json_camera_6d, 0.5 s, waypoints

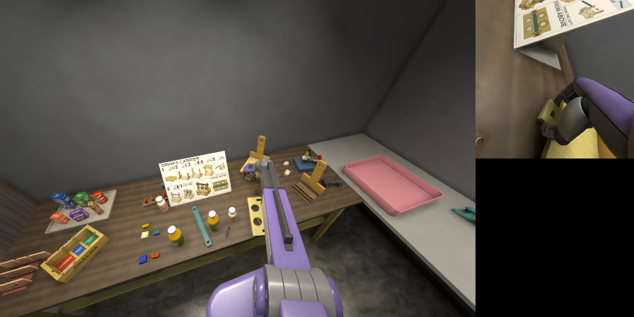R 78 130 1146, 8 59 80, -92 -27 30, 20, tips 17 18 122, 17 73 123, 7 33 70, -8 29 65, -17 31 56. Base. Camera 897, 0 -74 -67
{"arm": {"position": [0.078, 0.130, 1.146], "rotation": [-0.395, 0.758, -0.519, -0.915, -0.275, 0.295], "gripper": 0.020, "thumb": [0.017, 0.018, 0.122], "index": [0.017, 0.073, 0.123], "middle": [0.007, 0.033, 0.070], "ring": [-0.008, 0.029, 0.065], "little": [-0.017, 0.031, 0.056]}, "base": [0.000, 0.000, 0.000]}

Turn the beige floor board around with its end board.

{"arm": {"position": [0.110, 0.132, 1.144], "rotation": [-0.089, 0.808, -0.583, -0.996, -0.064, 0.064], "gripper": 0.004, "thumb": [0.015, 0.051, 0.110], "index": [0.020, 0.036, 0.112], "middle": [0.007, 0.033, 0.070], "ring": [-0.008, 0.029, 0.063], "little": [-0.016, 0.031, 0.057]}, "base": [0.000, 0.000, 0.000]}
